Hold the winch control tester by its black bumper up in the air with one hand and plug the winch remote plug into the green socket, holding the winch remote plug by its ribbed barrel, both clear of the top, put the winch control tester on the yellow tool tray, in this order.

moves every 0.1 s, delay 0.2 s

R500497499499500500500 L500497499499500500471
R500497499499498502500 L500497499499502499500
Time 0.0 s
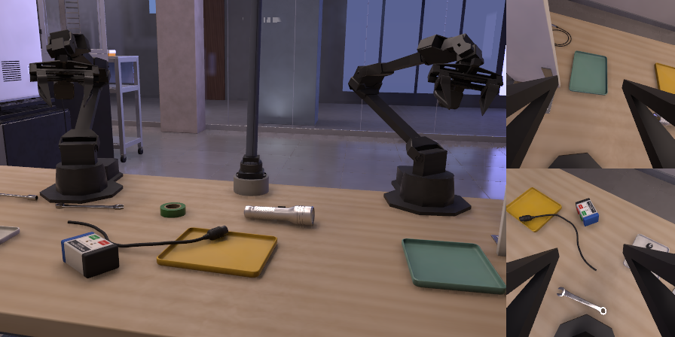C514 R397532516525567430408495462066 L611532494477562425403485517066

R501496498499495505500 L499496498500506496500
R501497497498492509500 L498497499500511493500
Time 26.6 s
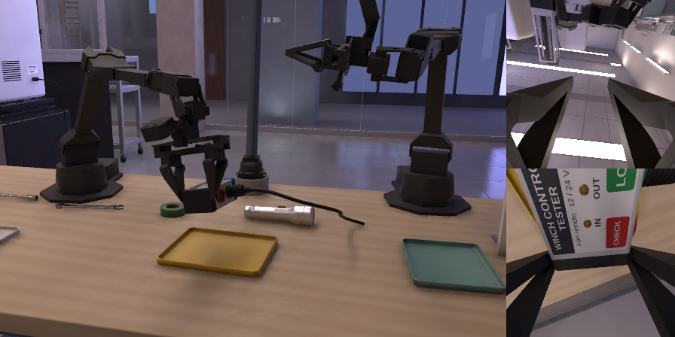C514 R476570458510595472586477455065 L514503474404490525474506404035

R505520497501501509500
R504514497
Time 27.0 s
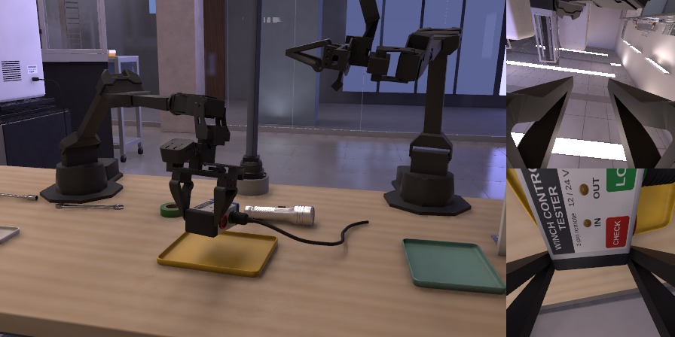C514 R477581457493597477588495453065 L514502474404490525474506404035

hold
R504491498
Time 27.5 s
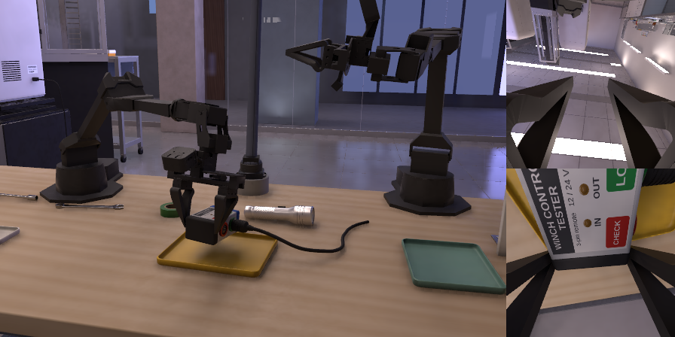C514 R477583457492597477588496452065 L514502474404490525474506404035

R505515498497498497500
R505514498
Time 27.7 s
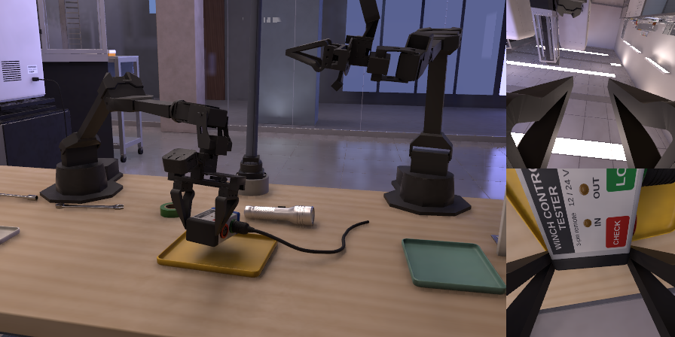C514 R477584457492597477588496453065 L514502474404490525474506404035

R504509499
R503503499498499498500
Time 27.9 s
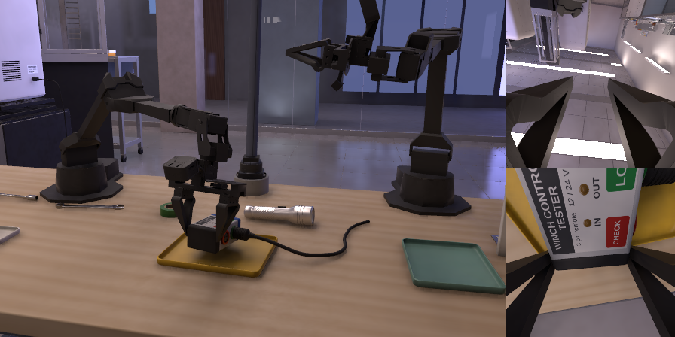C514 R478588456493597476589494454065 L514502474404490525474505404035

hold
hold
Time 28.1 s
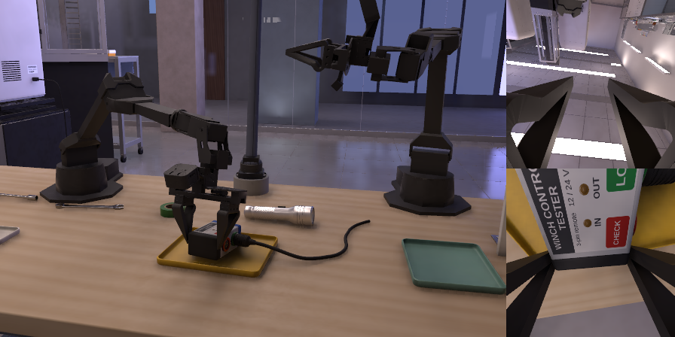C514 R478591456494597475589494454065 L515502474404490525474505404035

hold
R504484497497500497510
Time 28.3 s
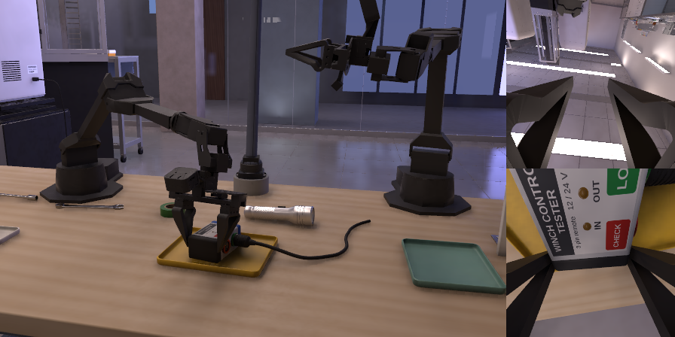C514 R478592456494597475589493455065 L515502474404490525474505404035

R505474496496500496500
R507457497495499495500
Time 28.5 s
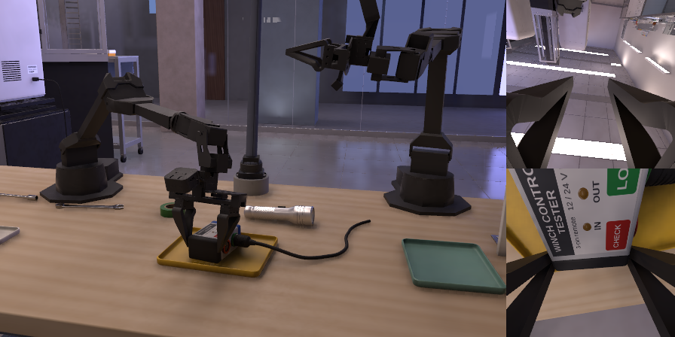C514 R478592456494597475589493455065 L515502474404490525474505404035

R508439500494499494500
R507422506
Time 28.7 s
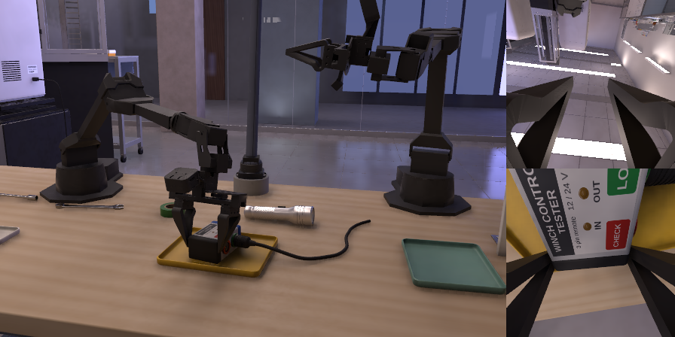C514 R478592456495597475589493455066 L515502474404490525474505404035

R505410511
R499410516495500494500
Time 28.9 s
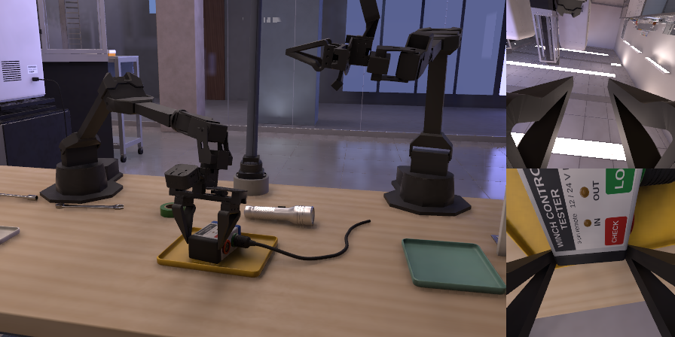C514 R478589456494597475589493455066 L515502474404490525474505404035

R493418519496500495500
R492430517
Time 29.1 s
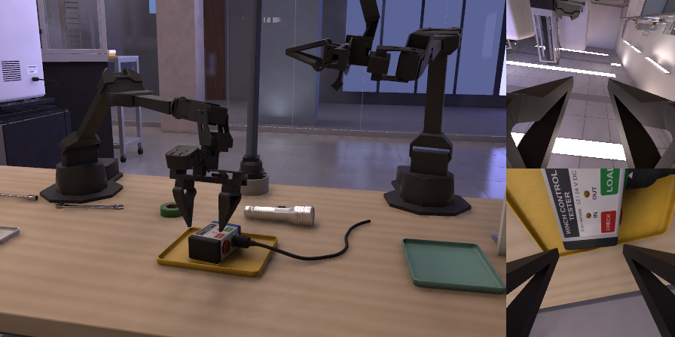C514 R478583458495596474589493455066 L515502474404490525474505404035

R492442515
R495456511497499497500
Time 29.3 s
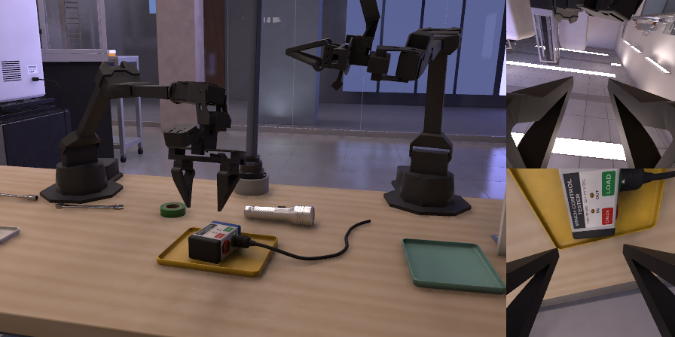C514 R478574460496596474589492455066 L515502474404490525474505404035

R497465507
hold
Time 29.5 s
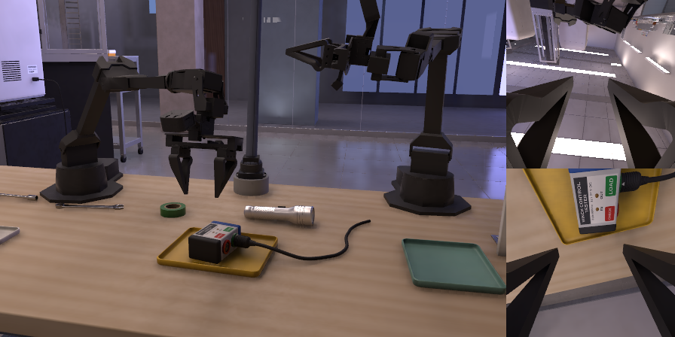C514 R476567463496596473589491455066 L515502474404490525474505404035

hold
hold
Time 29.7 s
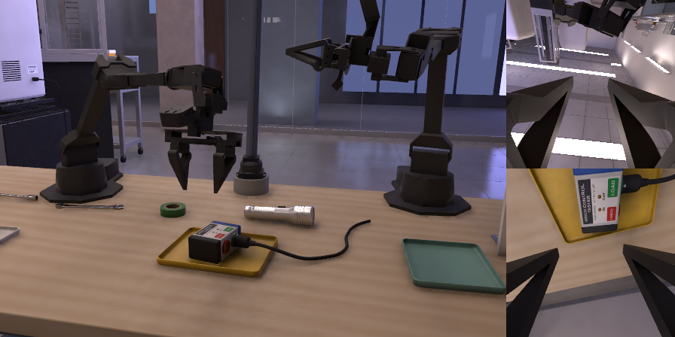C514 R476566464495596474589492455066 L515502474404490525474505404035

hold
hold
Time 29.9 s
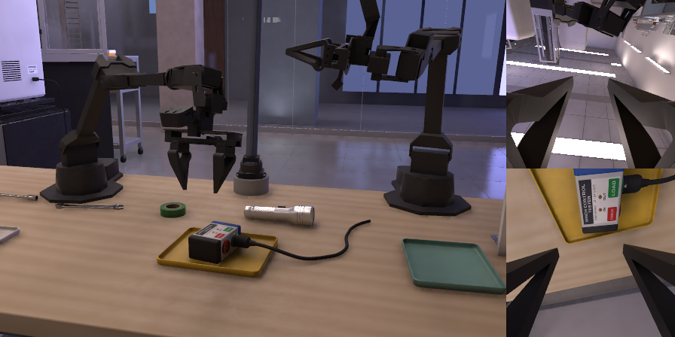C514 R476566464495596474589492455066 L515502474404490525474505404035

R500472502
hold
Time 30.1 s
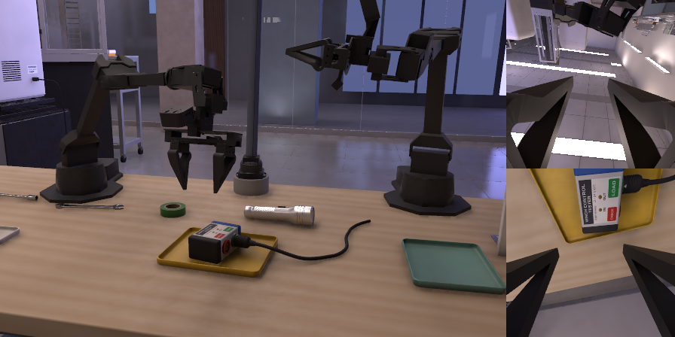C514 R476566464495596474589492455066 L515502474404490525474505404035

hold
hold
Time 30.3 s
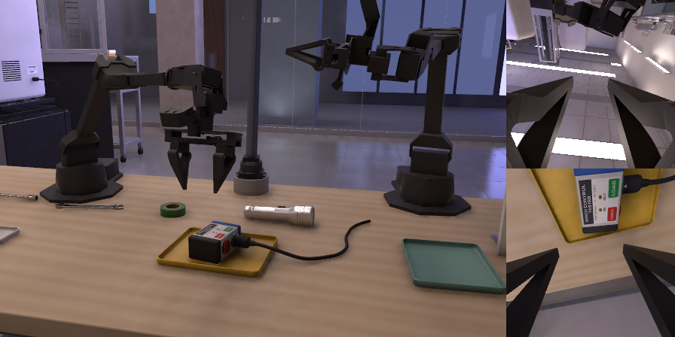C514 R476566464495596474589492455066 L515502474404490525474505404035

hold
hold
hold
hold
hold
hold
hold
hold
hold
hold
hold
L505480508
done
